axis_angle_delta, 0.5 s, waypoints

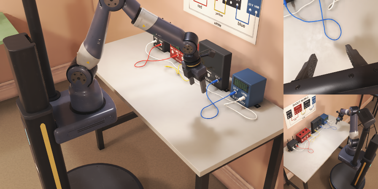R 469 -267 967, 25 0 -97, 1 -100 0, 70. Base. Camera -346 -1253 1797, 40 72 -56, 86 -51 -5

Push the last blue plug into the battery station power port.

done
